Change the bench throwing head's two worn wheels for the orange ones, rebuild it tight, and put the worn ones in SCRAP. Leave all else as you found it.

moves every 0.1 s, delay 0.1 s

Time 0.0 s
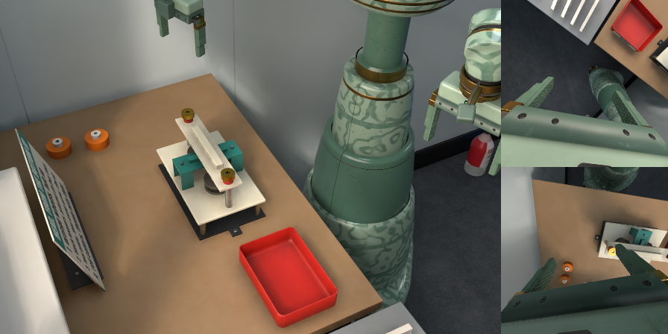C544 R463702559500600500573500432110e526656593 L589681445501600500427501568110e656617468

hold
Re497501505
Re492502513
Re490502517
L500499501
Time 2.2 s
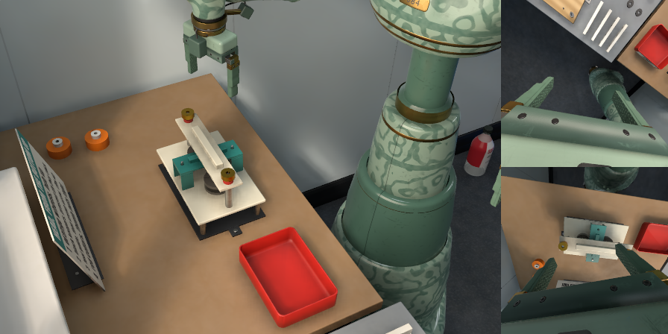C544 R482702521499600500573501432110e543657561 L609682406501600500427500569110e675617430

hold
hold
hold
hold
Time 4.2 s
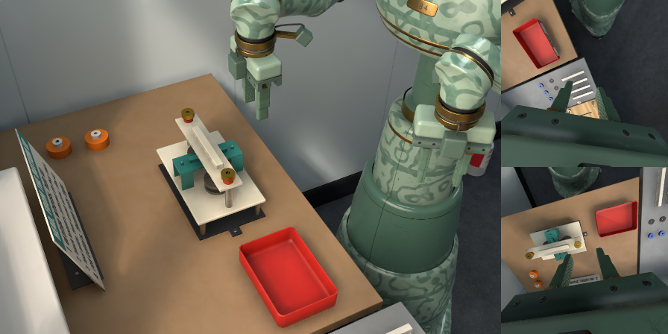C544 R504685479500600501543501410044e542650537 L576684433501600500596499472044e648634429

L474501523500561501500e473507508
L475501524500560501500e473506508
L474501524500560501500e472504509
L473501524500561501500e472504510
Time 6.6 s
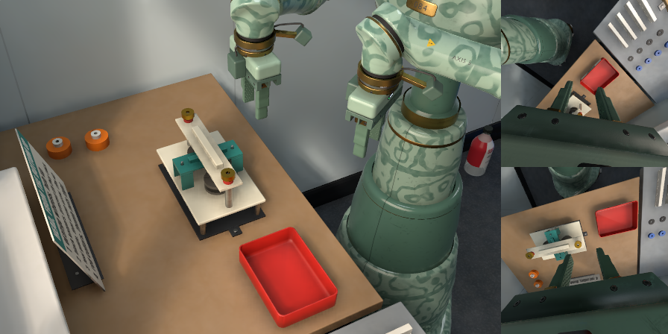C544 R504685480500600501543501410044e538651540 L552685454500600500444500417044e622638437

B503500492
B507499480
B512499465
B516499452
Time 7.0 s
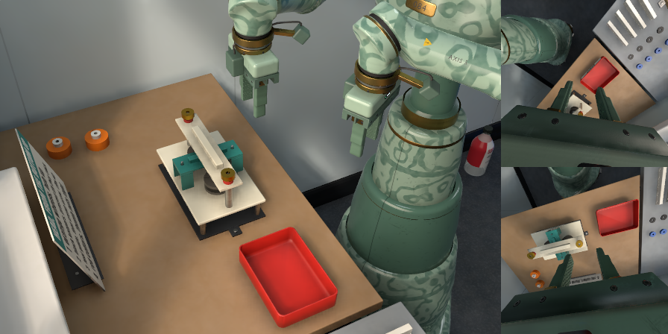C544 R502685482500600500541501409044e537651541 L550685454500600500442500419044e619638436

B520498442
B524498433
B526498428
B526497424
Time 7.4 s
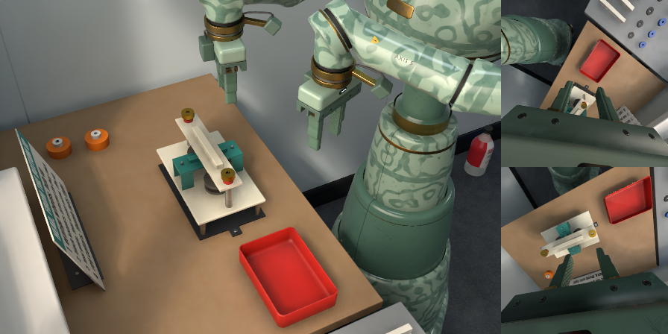C544 R489685493500600501526501403044e533651546 L531685458500600500429500429044e597638429

B526497423
B526497424
B525497429
B522498438
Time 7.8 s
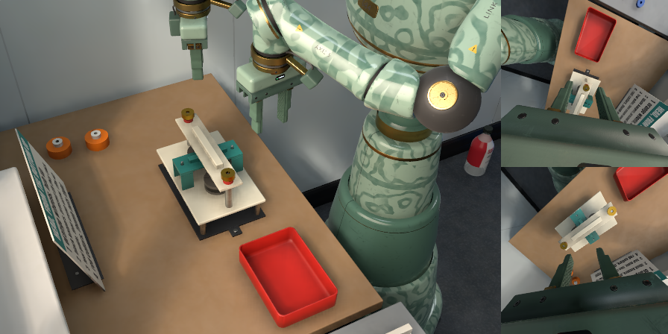C544 R474685513500600500504500400044e530651554 L508685469500600500415500447044e565638426

B518499448
B514499459
B510499471
B505500486
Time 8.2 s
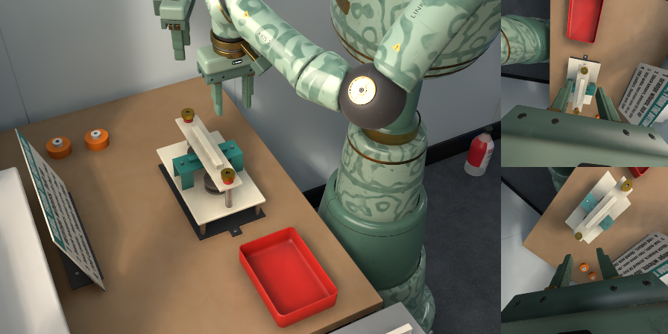C544 R467685528500600500488500401044e528651560 L493685480500600500408500461044e543638428

hold
hold
hold
hold
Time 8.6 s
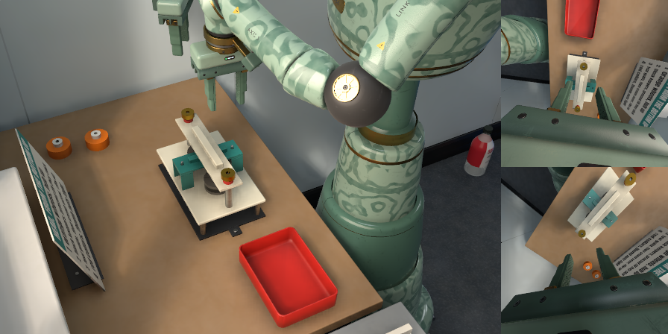C544 R466685530500600500485500401044e528651561 L491685482500600500407500463044e540638429

hold
hold
R501504500e500504500 L501504500e496499495
R501510500e500511500 L501510500e492500492
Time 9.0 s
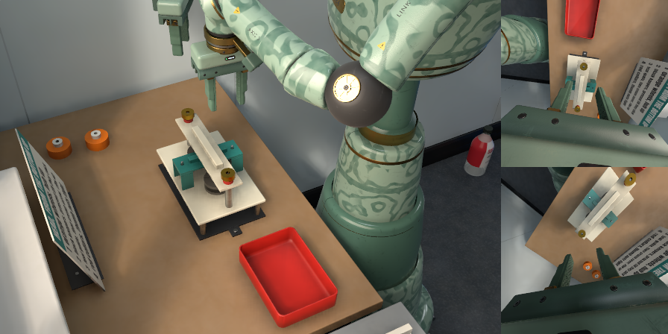C544 R466685531500600500485500401044e528651561 L491685482500600500407500463044e540638429

R501517500e500518500 L500517500e490505491
R500522500e500521499 L500522500e492510492
R500527500e503522497 L500527500e494513494
R500525500e502521497 L500524500e495514495
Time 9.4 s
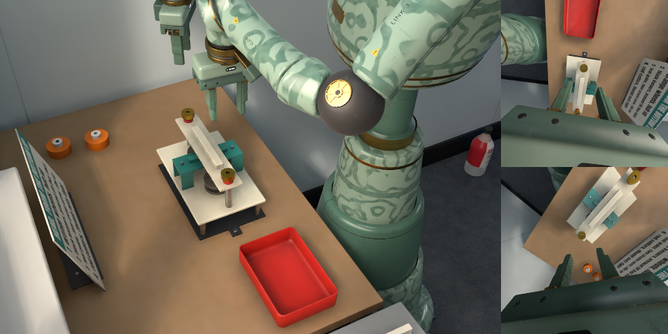C544 R466692530500600501485501401044e528657561 L491692482500600500407500463044e536640425

R500521500e500521499 L501521500e495515496
R500519500e499521500 L501520500e495515496
R500521500e500522500 L501521500e496516497
R500521500e500522500 L500521500e496516497
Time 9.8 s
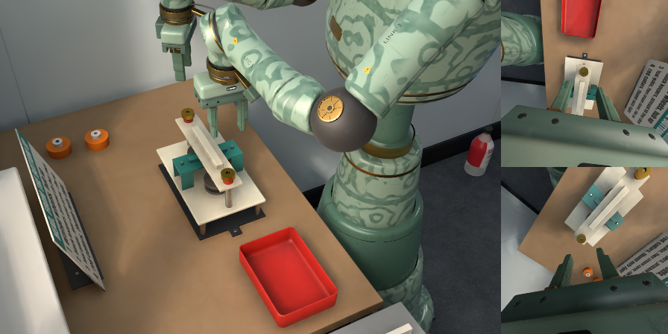C544 R466702530500600501485501401044e529666560 L491702481500600500407500463044e534646424

R501521500e500522501 L500520500e495516497
R501520500e499522501 L501520500e495516497
R501521500e499522500 L500521501e495517498
R500521500e499522500 L500522500e495517498
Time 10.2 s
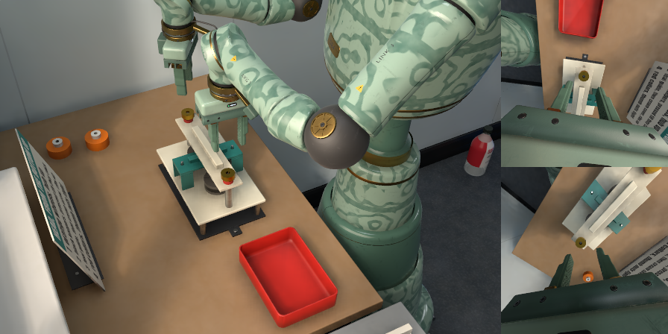C544 R466711530500600500485500401044e529676560 L491711482500600500407500463044e533653422

R500521500e499522501 L500520500e495516497
R500520500e498522502 L500519500e494515497
R500519500e498522503 L501519500e494514496
R500515501e495521505 L501515500e493512495
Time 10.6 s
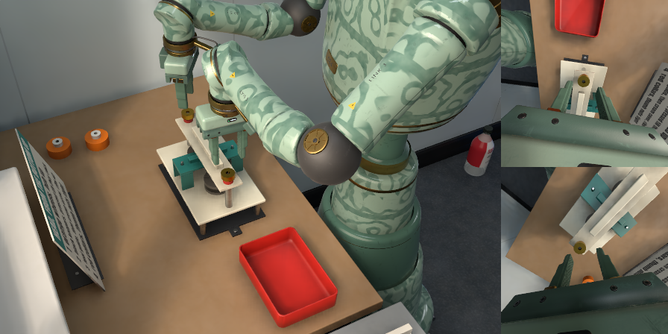C544 R466720530500600500485501401044e529685561 L491720482500600500407500463044e530660421

R500508501e496515505 L500509500e493506496
Le495499498
hold
hold
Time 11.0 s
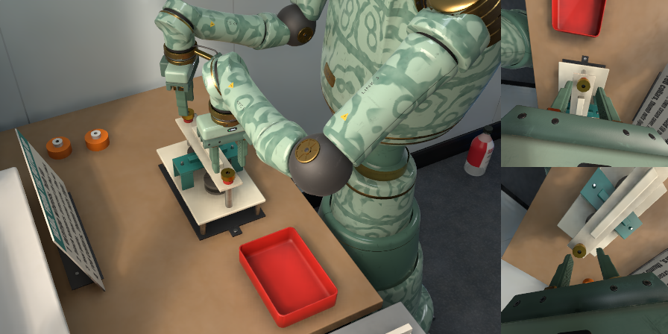C544 R466724531500600500485501401044e527691562 L491725482500600500407500463044e528662420

hold
hold
R500510505500502500500 L499510504500510500500
R500520510500503501500 L498520507499518500500
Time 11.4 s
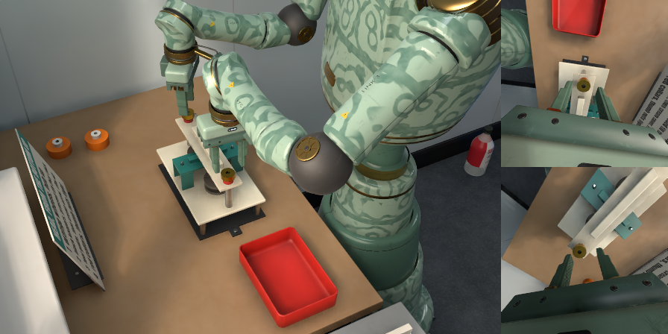C544 R466724531500600500485500401044e527691562 L491724482500600500407500463044e528662420

R501524508 L499523506499514500500
R501521503500501500500e510503493 L500520502500505500500
R500512501500501500500e504502497 L500512500
R500504500500500500460e502501500 L500505499500500500460
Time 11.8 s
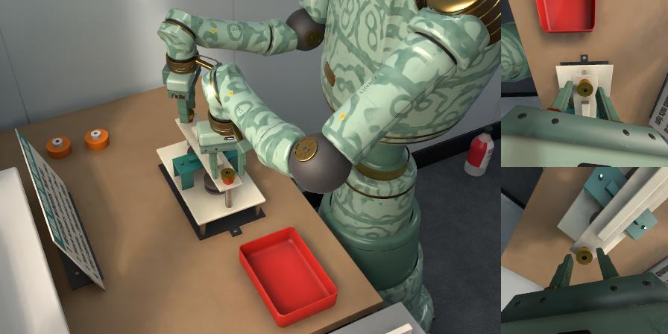C544 R466733533500600500482500402044e532692559 L490733484500600499402500480044e528666424

R500500500500500501460 L500500500500500500460
R501500500500500500470 L501500500500500500464
hold
R501500500500496500500 L500500500500496500500
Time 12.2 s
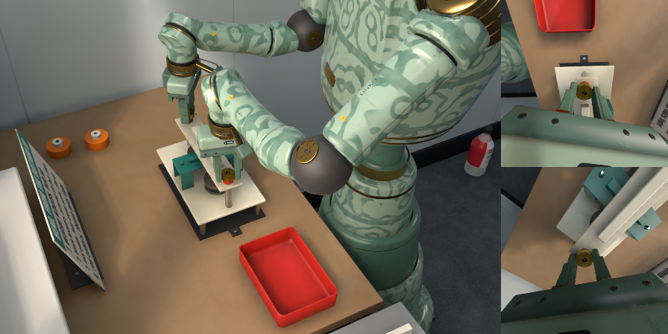C544 R466734533500600500482500402029e533692558 L490734483500600499402500480028e529667424

R500500500500476500500 L500499500500475500500
R500499500499453500500e490501524 L500499500500453500500
R500499500499441500500 L500499500500441500500
R500499500499439500500e485497531 L500499501500439500500
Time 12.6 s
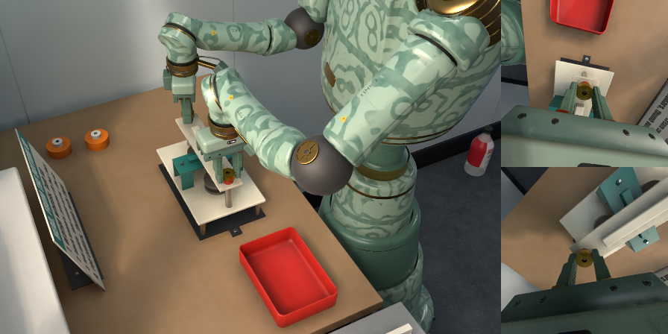C544 R466734533500600500516500401029e531693563 L490734483500600499414500448028e529667424

R500499500499439500500 L500499501501439500500
R500499500499439500500 L500499501501439500500
R500499500500440500500e494498510 L500499500501439499500
R500499500500439500500e499500502 L501499500501439499500
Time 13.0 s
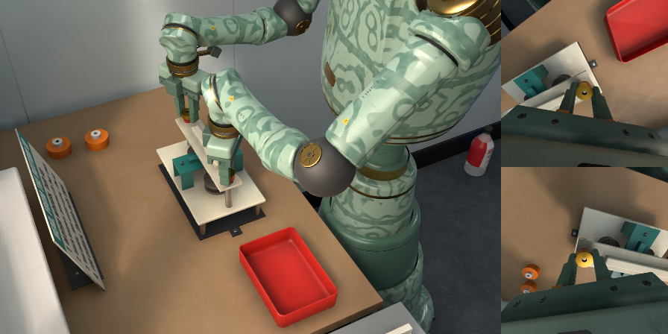C544 R466734533500600500587500450028e525691574 L490734483500600500486500401027e530669424

R500499500499439500500e500500499 L500499500501439499500
R500499500499439500500e500500500 L500499500501439499500
R500499500500440500500e500500500 L500499501501439499500
R500499500500439500500e499500501 L500499501501439499500
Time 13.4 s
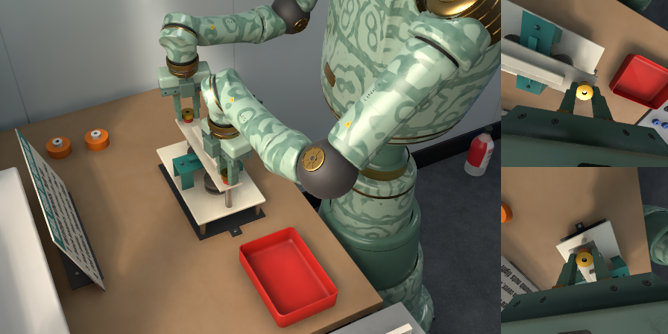C544 R466734533500600499594500535028e524691574 L490734483500600500568500426027e531670425

R500499500499439500500e499499501 L500499501501439500500e506507502
R500499500499439500500e500499500 L500499501501439500500
R500499500500439501500e501500499 L500499501501439500500
R500499500499439501500e501501500 L500499501501439500500
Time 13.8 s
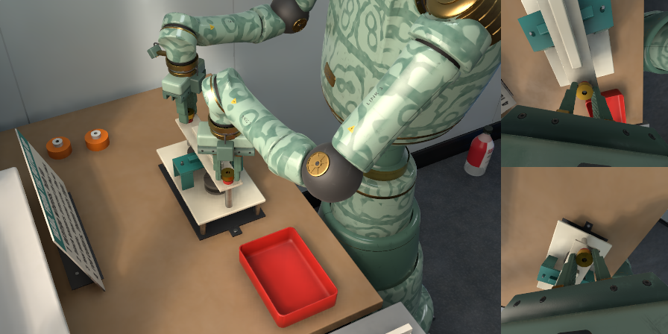C544 R466734533501600500532500595028e524691575 L490734483500600500600500506027e534673426

R500499500499439500500e500500500 L500499501501439500500
R500499500499439500500e499500500 L500499501501440500500
R500499500499439500500e500500500 L500499500501439500500
R500499500499439500500e500500500 L500499500502439500500
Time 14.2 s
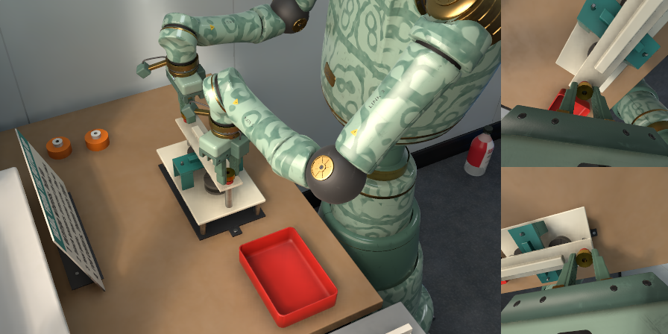C544 R466734533501600501447500585027e524691575 L491734483499600499559501581027e535675427

R500499500499439500500e501500500 L499499500502439500500
R500499500499439500500e501500500 L499499500501439500500
R500499500499439500500e500500501 L499499500501439500500
R500499500499439500500e500500502 L499499500501439500500
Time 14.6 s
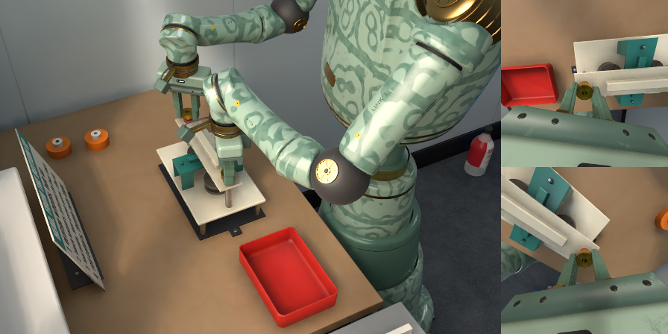C544 R466734533500600501401500512027e524691575 L491734483499600499474501597027e537677429

R500499500499439500500 L499499500501439500500
R500499500499444500500 L499499500501443500500
R500499500499464500500 L499499500501464500500
L499499500501486500500
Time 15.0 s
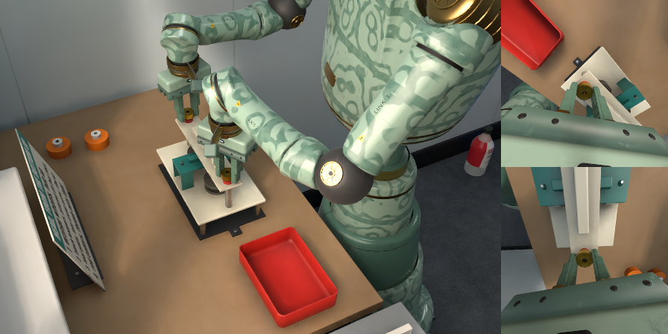C544 R466734533499600501426500432027e522689579 L491734483500600498410501543027e539680431

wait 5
R499498499
hold
hold
R499498499500500500513 L500499500501500501513
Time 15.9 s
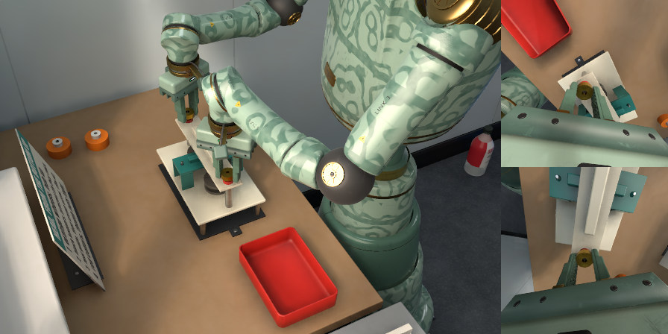C544 R466734533499600501435500424027e521689580 L491734483500600499405501531027e540680431

hold
hold
hold
R501500501499513500500 L501500500500514500500
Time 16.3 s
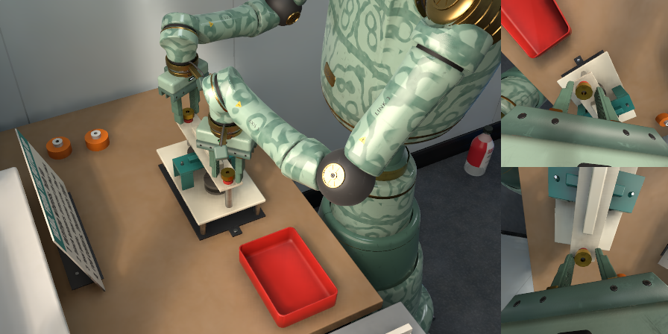C544 R465733533499600501435500424040e520689580 L490734483499600499405500531040e540680431

R501501501499537500500 L501501500500538500500
R501501500500555500500 L501501499500555500500
R501500499500560500500 L500500499500561500500
R501500500501561500500 L500500500500562500500
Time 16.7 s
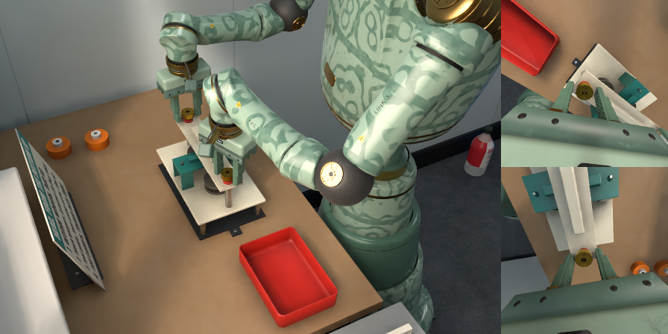C544 R465733533500600500408499461040e524691575 L491734483499600500429500570040e539679429

R501500500501562500500 L500500500500562500500
R501500500501562500500 L501500500500562500500
R501500500501561500500 L501499500499562501500
R501500500501561500500e506499485 L500499500499562501500
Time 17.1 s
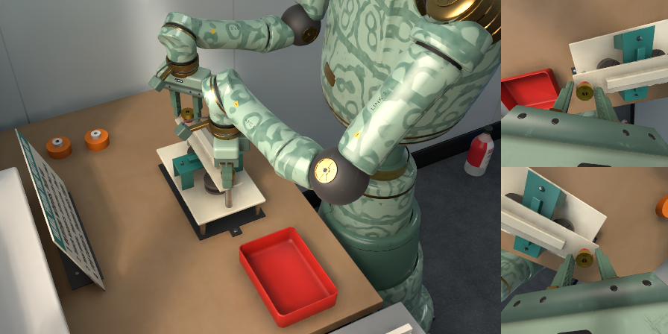C544 R466733533500600500412500547040e531692563 L491734483500600500511500599040e536676427

R500500500501562500500e500500498 L500499500500562500500e497497498
R499499501501562500500e498500503 L500499501500561500500
R500499500500562500500e500500500 L501500501500562500500
R501499500500561500500e501500500 L501500500500562501500
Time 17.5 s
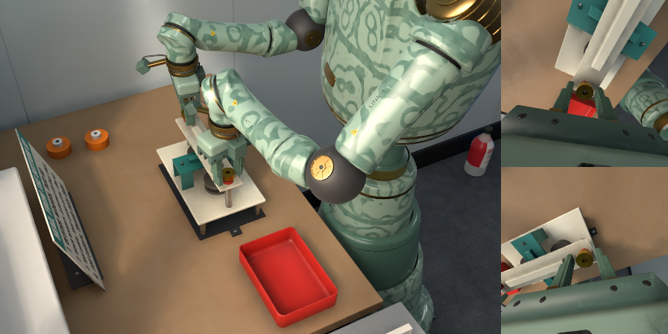C544 R466734533500600501483500598040e532692559 L491734483500600500584500554040e535674426

R501500500501561500500e500500500 L500500499500561501500
R500500500501562500500e500500499 L500499500500562501500
R500500500501562500500e500500499 L500500500499562501500
R500500500500561500500e499500502 L500500500499562501500
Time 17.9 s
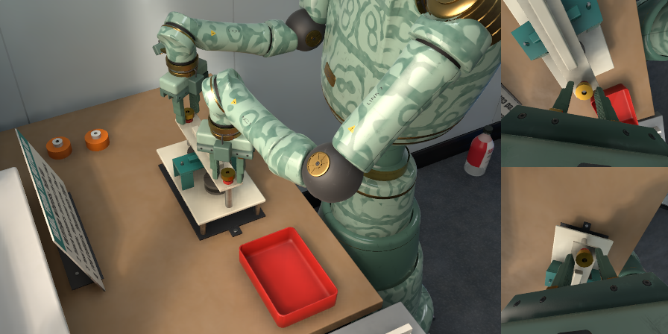C544 R466733533500600500566500575040e532692559 L491734483500600500595500467040e533672425

R501499500500561500500e500500500 L500499500500562500500
R501499500500561500500e500500499 L501499500500561500500
R500500499501562500500e499500501 L501500500500561501500
R500500500501562500500e498500503 L500500500500561501500
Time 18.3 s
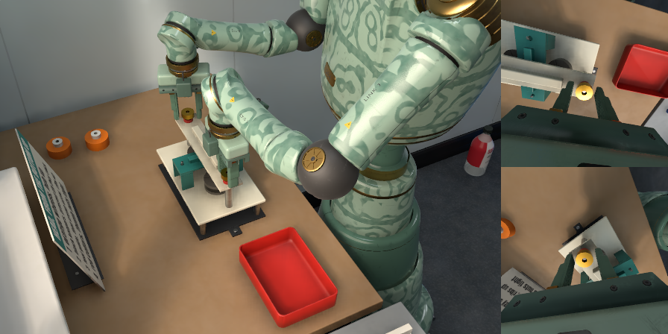C544 R466733533500600500600500496040e532692559 L491734483500600500533500406040e531670425

R500500500500562500500e499500502 L500500500500562500500
R500500500500562500500e501500499 L500499500500562500500
R500499500500561500500e501500499 L500499500500562501500
R501499500500548500460e501500498 L501500500500548501460
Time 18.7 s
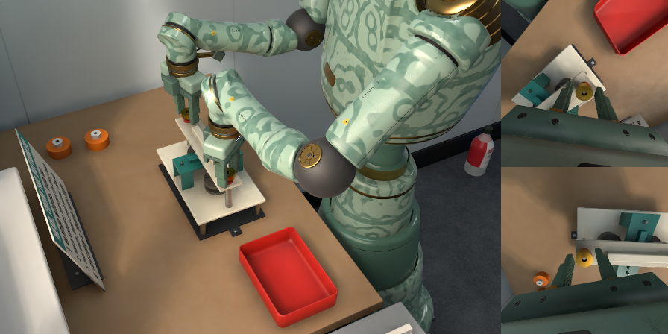C544 R466734533500600500559500419040e532692559 L490734483500600500447500415040e530668424

R501500500500525500500 L501500500500525500500
hold
hold
R500500500500486500500 L500499500500486500500
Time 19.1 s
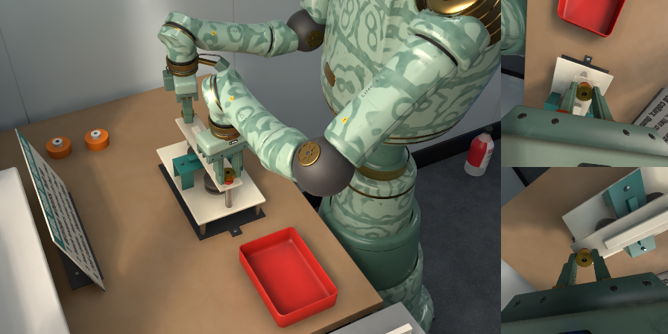C544 R466733533500600500518500402028e533692558 L491734483500600500415500447028e530667424

R500499500499462500500e491501520 L500499500500462500500
R500499500499445500500 L500499500500445500500
R500499500500439500500e484498530 L500499500500439500500
R500499500500438500500 L500499500500438500500
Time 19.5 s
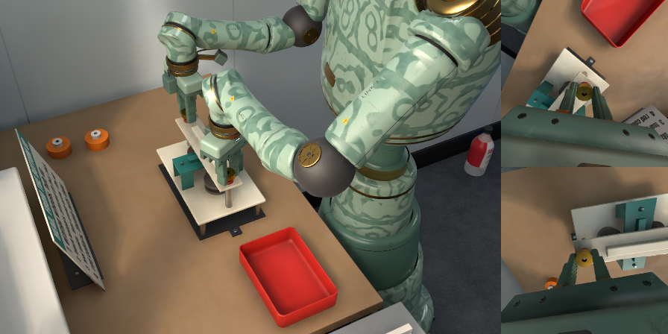C544 R466733533500600500560500420027e530692565 L491734483500600500448500414028e530668424

R500499500500438500500 L500499500501438499500
R500499500500439500500e490497516 L500499500501439499500
R500499501499438500500e495498507 L500499500501438499500
R500499501499438500500e499499502 L500499499501438500500
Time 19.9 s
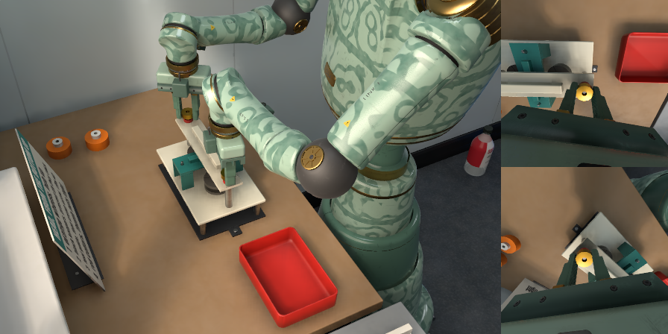C544 R466733533500600500600500497027e524691574 L491734483500600500535500406027e531670425

R500499500500439500500e499499500 L500499499501438500500
R499499500500439500500e499500500 L500499499500438499500
R499499500500439500500e499500500 L500499499501439499500
R499499500499438500500e500500500 L500499499501438499500
